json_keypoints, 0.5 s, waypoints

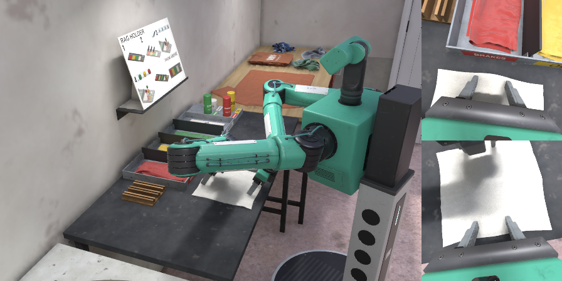R 310 217 18, 43 16 -89, 35 -94 0, 62. L 500 288 18, 46 17 -87, 35 -94 0, 62. Base. Camera -476 1238 922, 62 -62 -47, -72 -69 -3
{"right": {"points": [258.8, 197.7, 124.2, 296.2, 255.1, 17.6, 324.5, 178.6, 17.6]}, "left": {"points": [444.8, 267.6, 122.2, 514.7, 250.0, 17.9, 486.0, 326.7, 17.9]}, "base": [0.0, 0.0, 0.000]}

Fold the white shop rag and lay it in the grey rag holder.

{"right": {"points": [258.8, 197.6, 121.6, 296.7, 253.5, 14.9, 324.0, 179.9, 14.9]}, "left": {"points": [444.6, 268.3, 120.1, 513.9, 251.4, 15.8, 486.9, 325.6, 15.8]}, "base": [-0.1, 0.1, 0.000]}
